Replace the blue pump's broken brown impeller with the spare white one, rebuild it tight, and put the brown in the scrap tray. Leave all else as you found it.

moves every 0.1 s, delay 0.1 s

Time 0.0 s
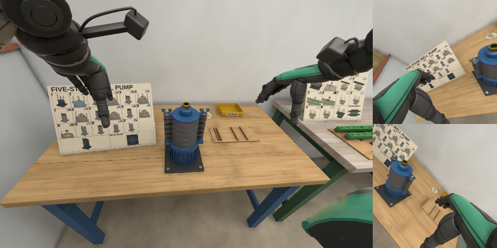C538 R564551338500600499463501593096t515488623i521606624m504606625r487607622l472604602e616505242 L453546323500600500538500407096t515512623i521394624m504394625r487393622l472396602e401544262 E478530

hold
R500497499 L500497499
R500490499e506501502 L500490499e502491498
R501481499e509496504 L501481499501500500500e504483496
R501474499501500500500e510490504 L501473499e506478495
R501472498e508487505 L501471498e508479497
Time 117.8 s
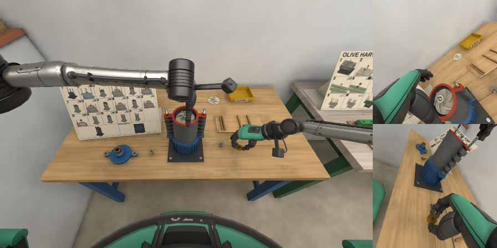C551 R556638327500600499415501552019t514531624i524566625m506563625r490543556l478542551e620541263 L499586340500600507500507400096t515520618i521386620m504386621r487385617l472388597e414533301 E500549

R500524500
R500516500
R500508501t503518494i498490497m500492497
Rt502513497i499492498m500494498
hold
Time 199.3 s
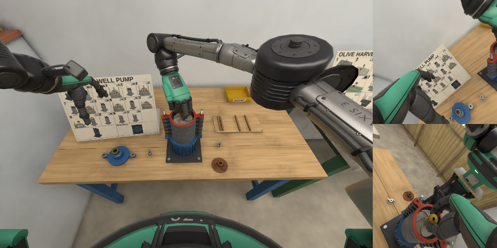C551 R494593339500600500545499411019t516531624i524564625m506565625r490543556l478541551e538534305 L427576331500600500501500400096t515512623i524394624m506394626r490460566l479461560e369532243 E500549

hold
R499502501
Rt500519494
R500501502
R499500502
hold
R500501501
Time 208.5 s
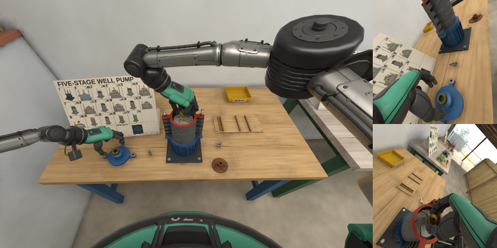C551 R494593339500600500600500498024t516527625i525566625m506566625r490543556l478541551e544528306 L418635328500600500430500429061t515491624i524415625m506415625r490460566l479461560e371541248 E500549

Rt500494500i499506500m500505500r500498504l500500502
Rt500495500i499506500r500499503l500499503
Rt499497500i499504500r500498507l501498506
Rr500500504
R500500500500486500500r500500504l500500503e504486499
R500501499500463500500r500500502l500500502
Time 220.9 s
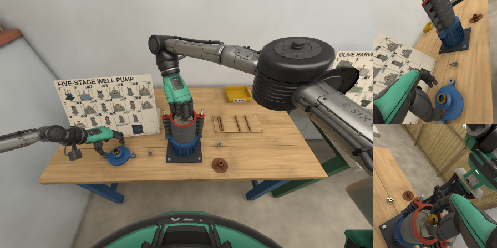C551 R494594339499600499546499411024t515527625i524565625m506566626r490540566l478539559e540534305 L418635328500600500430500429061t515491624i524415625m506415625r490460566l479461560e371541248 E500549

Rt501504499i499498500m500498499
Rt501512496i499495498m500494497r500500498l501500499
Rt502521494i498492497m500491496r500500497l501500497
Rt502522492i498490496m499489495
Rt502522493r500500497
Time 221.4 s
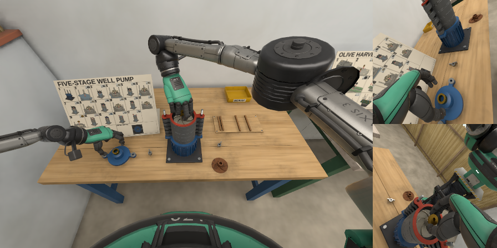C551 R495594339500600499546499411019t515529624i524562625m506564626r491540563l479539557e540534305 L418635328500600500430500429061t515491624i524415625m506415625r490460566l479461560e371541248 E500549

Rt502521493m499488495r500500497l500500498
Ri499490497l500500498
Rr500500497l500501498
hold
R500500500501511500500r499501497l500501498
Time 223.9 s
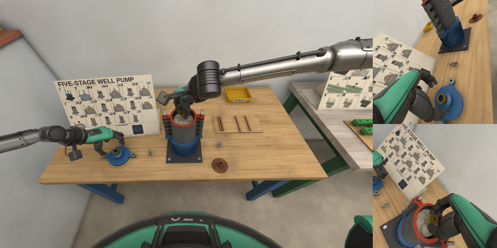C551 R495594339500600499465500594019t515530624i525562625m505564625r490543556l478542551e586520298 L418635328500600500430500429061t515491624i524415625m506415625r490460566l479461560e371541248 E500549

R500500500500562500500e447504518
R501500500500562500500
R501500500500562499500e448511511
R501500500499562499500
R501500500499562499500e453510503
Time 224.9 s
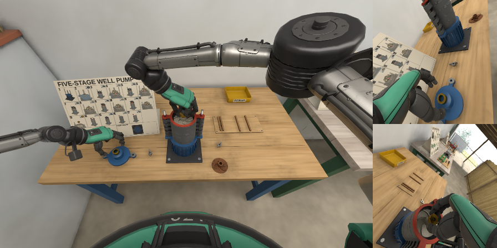C551 R494594339500600500600500499019t515529624i525562625m505564625r490543556l478542551e544528306 L418635328500600500430500429061t515491624i524415625m506415625r490460566l479461560e371541248 E500549

hold
Rt500515496i498493498m500492497
Rt500504499i499498499m500498499
Rt500499500i500501500m500501500
Rt500499500i500501500m500501500
Rt500498500i500502500m500502500
Rt500498500i500502500m500502500
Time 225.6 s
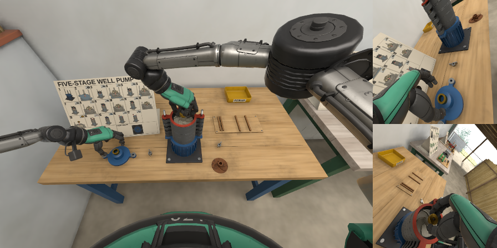C551 R494594339500600500600500499023t515527625i525564625m506566626r490543556l478542551e543528306 L418635328500600500430500429061t515491624i524415625m506415625r490460566l479461560e371541248 E500549

R500499500500500500500t500494500i500507500m500506500r500499502l500499501
Rt500495500i499508500m500505500r500498504l500499504
Rt500497500i499505500r500497505l501498506
Rm501501500r500499506
R500500500500494500500r500499504l500500502
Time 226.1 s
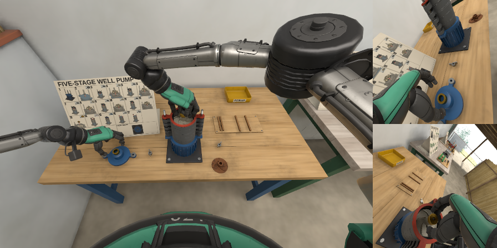C551 R494594339500600500600500499035t515522625i524572625m506572626r490540561l479540556e543528306 L418635328500600500430500429061t515491624i524415625m506415625r490460566l479461560e371541248 E500549

R500500500500474500500r500500504l500500502e509481499
R501499500500452500500
R501499499500441500500r500500502
R501499498500438500500l500500501
R501499499501438500500l500500501
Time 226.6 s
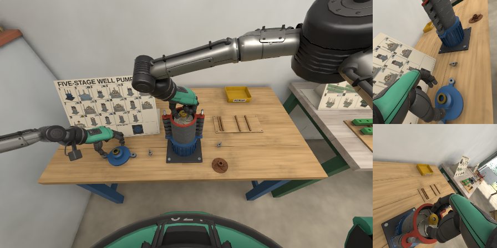C551 R494594339500600499572500569035t515522625i524572625m507572626r490540566l478540558e555518305 L418635328500600500430500429061t515491624i524415625m506415625r490460566l479461560e371541248 E500549

R501499500501439500500e549485491
R501500500500439500500l501500501
R501500500500439500500e552495485
R501499500500438501500
R501499500500441501500e541500483
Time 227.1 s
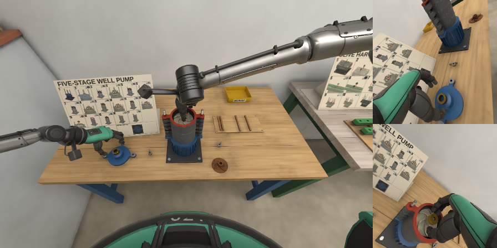C551 R494595338501600500484500599035t515522625i524572625m507572626r490540566l479539559e575514301 L418635328500600500430500429061t515491624i524415625m506415625r490460566l479461560e371541248 E500549

R501500501500450501500
R500499502500459501500
R500499502499464501500
R500499502500466501500
R500499502500467501500e510528502
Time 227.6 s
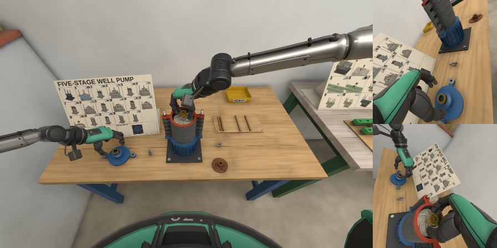C551 R495594338501600500417501556035t515522625i524572625m507572626r490540566l479539559e588514295 L418635328500600500430500429061t515491624i524415625m506415625r490460566l479461560e371541248 E500549

R501500502500466501500e510546503
R502501501499464500500e503553505
R502501502500457500500e491554507
R500501501500449500500
R500501500500443500500
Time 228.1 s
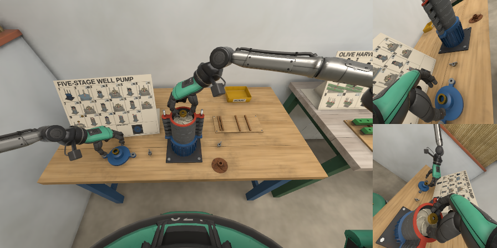C551 R495594339500600500400500493035t515522625i524572625m507572626r490540566l479540559e589535297 L417635328500600500430500429061t515491624i524415625m506415625r490460566l479461560e371541248 E500549

R499500500500440500500
R499500500500438499500
R498500500500438499500e435492516
R498500500501438499500
R499499501501438499500
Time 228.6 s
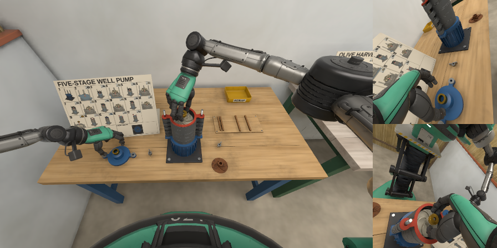C551 R495594339498600500466499406035t515522625i524572625m507572626r490540566l479540559e559540306 L418635328500600500430500429061t515491624i524415625m506415625r490460566l479461560e371541248 E500549

R500499500501438498500e442489499
R500498500502439498500t500503500i500498500m500498500e453483498
R500498501502457498500t500506500i500495500m500494500
R501499501501480498500i500495500
Rt500505500i500495500m500494500
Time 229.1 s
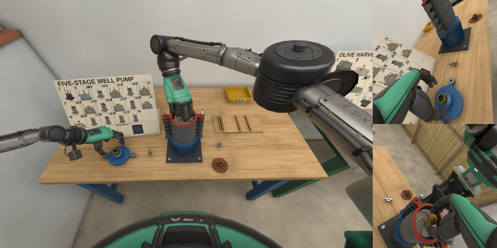C551 R494594339499600499545499411027t515526625i524569625m507568626r490540566l479540559e541536306 L418635328500600500430500429061t515491624i524415625m506415625r490460566l479461560e371541248 E500549

Rt500502500i500495500m500494500
Rt501500500i500495500m500494500
Rt501503499i500499499m500498499
Rt502512497i499496498m499495497r500500499l500500499
Rt502521494i499492498m499492496r500500497l500500497
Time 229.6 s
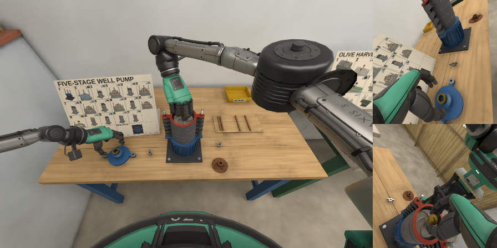C551 R494594339500600499546499411021t514528624i524565625m506563626r490540566l479540559e540535306 L418635328500600500430500429061t515491624i524415625m506415625r490460566l479461560e371541248 E500549

Rt503523492i499490497m499490495
Rt503521493r500500497
Rt502516495i498491497m500491496r500500497l501500498
Rt502514496i498492498m500492497l501501498
Rt502515496r500500497l500501498
Rr500500497l500500498
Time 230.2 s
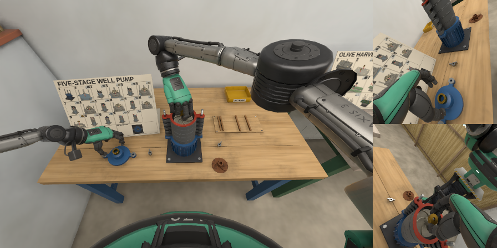C551 R494594339500600499546499411019t514529624i524564625m506563625r491540561l479540555e540535305 L418635328500600500430500429061t515491624i524415625m506415625r490460566l479461560e371541248 E500549

R500499500501502500500
R500500500501519500500r500501498l500501498e508499502
R501500500500542500500
R501500501500558501500t502516495l500501498e541504504
R502500501500562501500t503518494i499491497m500491497r499501499
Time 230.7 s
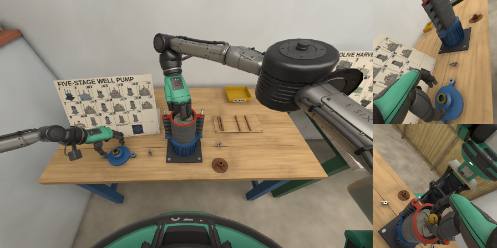C551 R495594339500600500521500402019t514530624i524564625m506563625r491541558l479541552e544536306 L418635328500600500430500429061t515491624i524415625m506415625r490460566l479461560e371541248 E500549

R502499500500563501500t504520493i499489496m500490496e564503497
R502500500500563501500t504521493r499501499
R501499500500563501500m500489495r500501499e565497486
R502499500500562502500
R502499499500559502500e550485481
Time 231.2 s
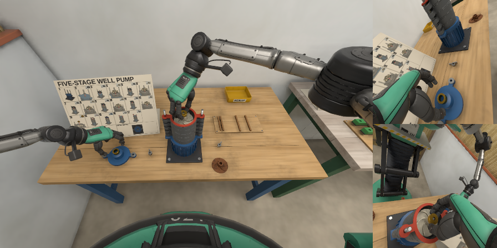C551 R495594339501600501423501436018t513530624i525564625m506563625r490542556l478541551e573537304 L418635328500600500430500429061t515491624i524415625m506415625r490460566l479461560e371541248 E500549

R501499499500555502500
R500499499500550501500e524466486
R500498499500543501500
R500498499500538501500
R500498499500536501500
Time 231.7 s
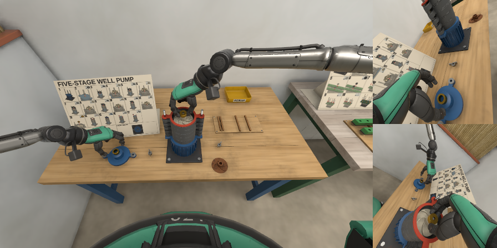C551 R495595339501600500402501522018t513531624i525564625m506563625r490542556l478541551e590524296 L418635328500600500430500429061t515491624i524415625m506415625r490460566l479461560e371541248 E500549

R500499498501536500500e498484498
R500499498500536500500
R500499499500538500500
R499499499500544500500t505520494i497488497r500501499
R499499499500553500500e471500514
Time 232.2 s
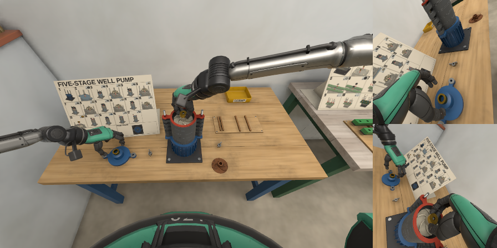C551 R495595339500600499435501576018t513531624i525564625m506563625r490542556l478541551e588518296 L418635328500600500430500429061t515491624i524415625m506415625r490460566l479461560e371541248 E500549

R499499499500560500500
R499499499500562499500e451501518
R499499499500562499500
R499499500500562499500e445509513
R499499499500555499500t506522492m499490496
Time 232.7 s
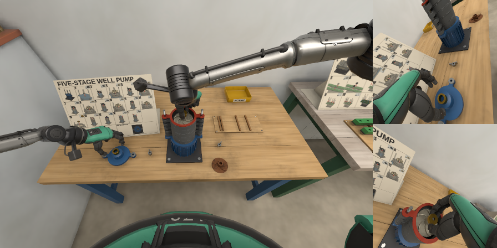C551 R495594339499600500539500592019t513530624i524563625m506563625r490543556l478541551e564520305 L418635328500600500430500429061t515491624i524415625m506415625r490460566l479461560e371541248 E500549

R500499499499543499500
R500499499499534499500
R500499499499532499500
R500499499499531499500e478505500
R500499500499531500500t510522493e479500499
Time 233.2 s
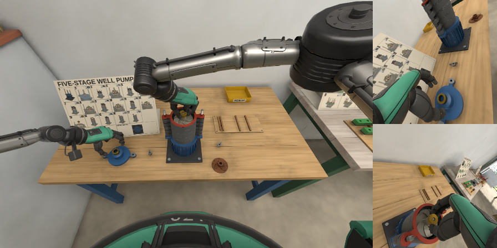C551 R494594339500600500589500545018t511530624i524563625m506563625r490543556l478541551e550526306 L418635328500600500430500429061t515491624i524415625m506415625r490460566l479461560e371541248 E500549

R500499500500531500500e478495498
R500499500500531500500e483506499
R500499500500524500500t513522493e490513500
hold
hold
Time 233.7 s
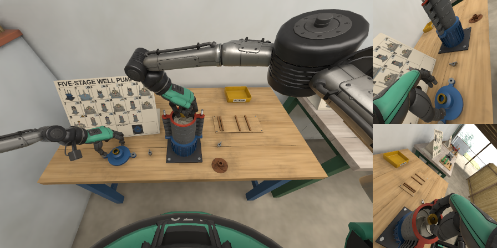C551 R494594339501600500600499502017t508531624i524563625m506562625r490543556l478541551e544528306 L418635328500600500430500429061t515491624i524415625m506415625r490460566l479461560e371541248 E500549

Rt516521493i497488496
R500500500
hold
hold
hold
Rt510513496i498492497m500495498
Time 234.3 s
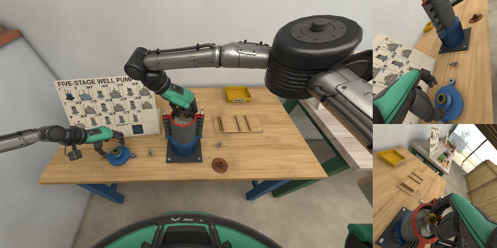C551 R494594338500600500600500499018t510530624i525564625m505561625r490543556l478541551e544528306 L418635328500600500430500429061t515491624i524415625m506415625r490460566l479461560e371541248 E500549

Rt502502500i500499500m500499500
Rt500499500i500501500m500501500
Rt500499500i500502500m500501500
Rt501498500i500502500m500502500
Rt501498500i500502500m500503500
Rt503493500i499506500m500508500r500498502l500499502
Rt504494500m501509500r500499503l500499503
Rt504496500m501506500r500498507l500498506
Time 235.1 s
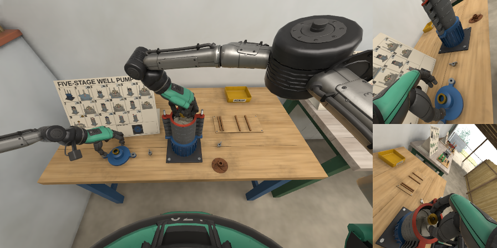C551 R494594338500600500600500499030t511524624i524569626m505568625r490542557l478541552e544528306 L418635328500600500430500429061t515491624i524415625m506415625r490460566l479461560e371541248 E500549

Ri500501500m501502500
Rm500499500r500499503l500500503
Rm500499500r500500502l501500502
Rr500500502
Rl500500502
Rt501501500r500500502l500500502
R500497500 L500501500
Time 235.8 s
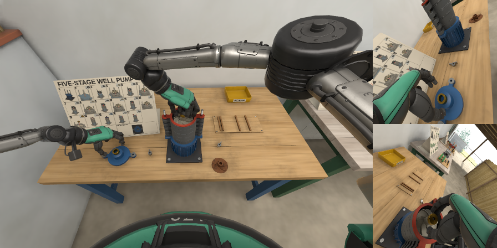C551 R494595338500600500600500499035t514522624i524572626m506571625r490540564l478539559e544528306 L418635328500600500430500429061t515491624i524415625m506415625r490460566l479461560e371541248 E500549

R500492500 L499506500
R501484501e502489499 L499512500500499500500
R502475501500499500500e500477498 L499517500
R506470500500495500500t500503500i500496500m500497500e506465495 L499520499
R516473500500487500500t500504500m500498500l500500499e518461494 L499521499
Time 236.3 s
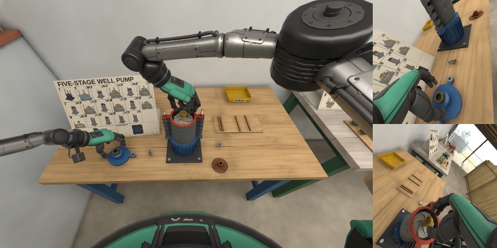C551 R495586339500600500600500502033t515523624i524571626m506571625r490540566l479539560e545520305 L417641328500600500431500428061t515491624i524415625m506415625r490460566l479461560e372543251 E500549

R530481500500478500500t500500501i500498500m500499500l501500500e535464493 L500519499
R543490501500469500500t500501500i499498500m500499500 L501515500
R551499501499463500500t501509498i499494499m500495499r500500499l500500499 L501511499t500496500i500505500m500505500
R554501501500460500500t500502500i500499500m500499500r500500501l499500500 L501504500t500495500
R554503501500460500500i500501500l500500501e574490473 Li500505500m500505500
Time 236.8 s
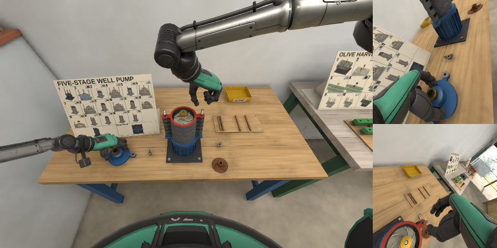C551 R516581339500600500585500553021t516530623i523565625m506566625r490540565l478539559e572507299 L417648328500600500431500428055t515488625i524418625m506419626r490460566l479461560e373546253 E500549

R552504500500460500500l500500501e574495465 Lt500496500i500505500m500505500
R546509499500459499500t500498500 Lt500496500i500505500m500505500
R535519499500459499500 Lt500496500i500505500m500505500
R523532500500459499500 Lt500496500i500505500m500505500
R512543501500460500500e537538476 Lt500496500i500505500m501500500
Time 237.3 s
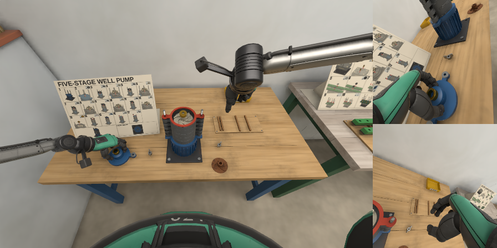C551 R536587340500600500535500594027t515526624i523567625m506568625r490540566l478539560e599509285 L417648328500600500431500428044t515483625i524425625m506424626r490460566l479461560e373546254 E500549

R505551500500460500500e529544481 Lt500498500i500501500m500502499
R502554500501460500500e521543483 Lt501490498i500504499m500506498r500500498l500500499
R501554500501459500500e512534489 Lt501482496i499508498m500510497r500500497l501500497
R501555501500459500500e506529495 Lt501478495i499510498m500512497r500500497
R501553501500461501500e499524502 Lt501480496r500500497l501499497
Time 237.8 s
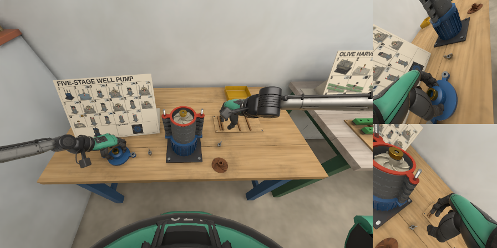C551 R538612340501600500464501593027t515526624i523567625m506568625r490540567l478539560e613528276 L417648328500600500431500428041t515481624i524426625m506425625r490460564l479461558e373546254 E500549

R501553500500464501500e494520509 Lt501479495i499511498m500513496r500500497l501500497
R501547501500468501500e487512516 Lm500512497r500500497l500500498
R501544502500475501500e485513518 Lr500500497l500500498
R500539503501483501500e487520513 Lt501485497i499506499m499509498r500500497l500500498
R501530501501491500500e493521506 L500500500l500499498
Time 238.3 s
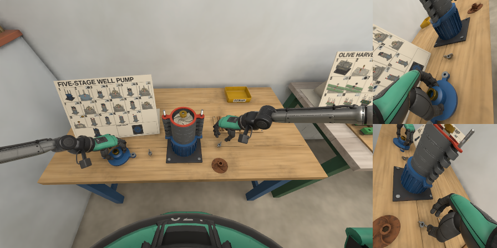C551 R538637340500600499421500561027t515526624i523567625m506568625r490540567l478539560e609536281 L417649328500600500431500428040t515481624i524427625m507425625r490460560l479461554e373546254 E500549

R501518500e497515501 Lt501484497i499507499r500499498l500499498
R500509500 Lt501485497i499507499m500509498
Lt502482497i499508499m500510498l500499499
Lr499499499
Ll500499499
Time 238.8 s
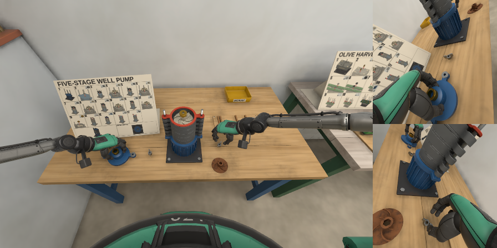C551 R538644340500600500418500557027t515526624i523567625m506568625r490540567l478539560e607543282 L417648328500600500431500428040t515482624i524428625m506425626r490459557l478459551e373546254 E500549

Lt502481496m500510497r500499499
Lt502479496i498509498m500511497r500498499
Lt502478495
L500498500
L500495500i499510498
L500490500
L500484501
L501475501
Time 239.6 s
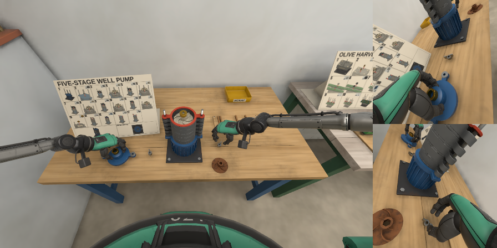C551 R538644340500600500418500557027t515526624i523567625m506568625r490540567l478539560e607542282 L417646327500600500431500428040t516481624i524428625m506426626r490457556l478458551e373544252 E500549

L502467501
L506459501
L510456501
L515454502
L518453503
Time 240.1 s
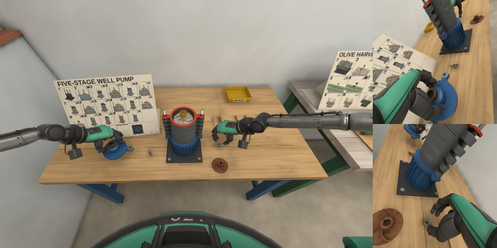C551 R538644340500600500418500557027t515526624i523567625m506568625r490540567l478539560e607542282 L419631328500600500431500428040t516481624i524428625m506426626r490457556l478458551e371540247 E500549

L521453504
L523453504500500500500
L524453504
L524453504
L524453504
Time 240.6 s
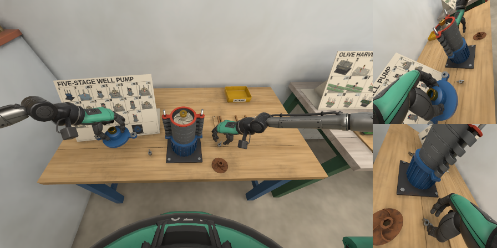C551 R538644340500600500418500557027t515526624i523567625m506568625r490540567l478539560e607542282 L430608330500600500431500428040t516481624i524428625m506426626r490457556l478458551e370536244 E500549

L525453503500500500500
L525455504
L526458504e503493518
L531465505
L535472506
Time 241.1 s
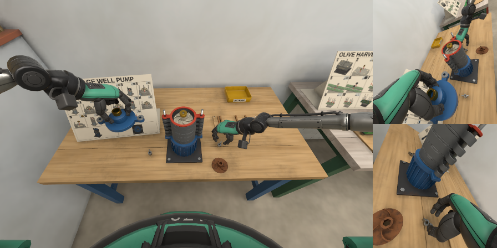C551 R538644340500600500418500557027t515526624i523567625m506568625r490540567l478539560e607542282 L444583332500600500431500428040t516481624i524428625m506426626r490457556l478458551e372533253 E500549

L541482506t500478495m500512496
L545489507
L549495507
L550497508e525497543
L551498508e526496541
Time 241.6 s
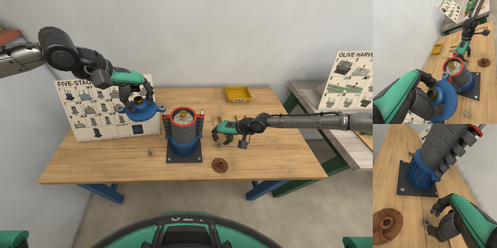C551 R538644340500600500418500557027t515526624i523567625m506568625r490540567l478539560e607543282 L463577335500600500431500428040t515481624i524428625m506426626r490457556l478458551e378533268 E500549

L551498508e529496539
L548500506
L542500506
L533503504
L524503503
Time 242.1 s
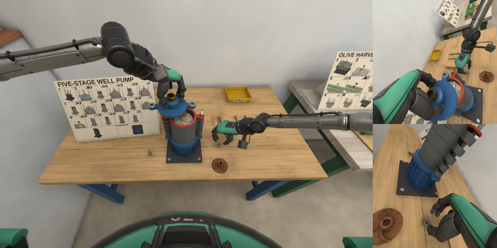C551 R538644340500600500418500557027t515526624i523567625m506568625r490540567l478539560e606543282 L490578339500600500431500428040t515481624i524428625m506426626r490457556l478458551e395533289 E500549

L514502502
L506502501
hold
hold
hold
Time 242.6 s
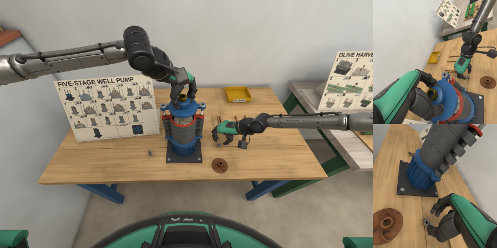C551 R538644340500600500418500557027t515526624i523567625m506568625r490540567l478539560e607543282 L495580340500600500431500428040t515481624i524428625m506426626r490457556l478458551e399533292 E500549

hold
hold
L500499499501501500500
L501500498501502500500
L501502498501502500500
L500503498
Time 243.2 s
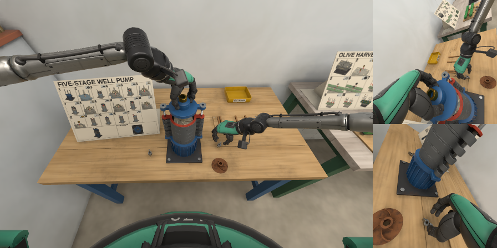C551 R538644340500600500418500557027t515526624i523567625m506568625r490540567l478539560e607543282 L495580340500600501430501429040t515481624i524428625m506426626r490457556l478458551e398534292 E500549

L500503499
L500503500
L500504500
L500504500
L500504499
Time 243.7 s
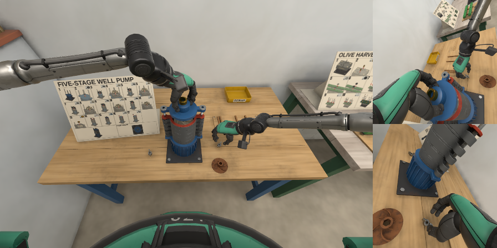C551 R538644340500600500418500557027t515526624i523567625m506568625r490540567l478539560e607543282 L495583340500600501429501429040t515481624i524428625m506426626r490457556l478458551e398535292 E500549

L500503499
L500504499
L500504500
L500504500
L500503499e499498500
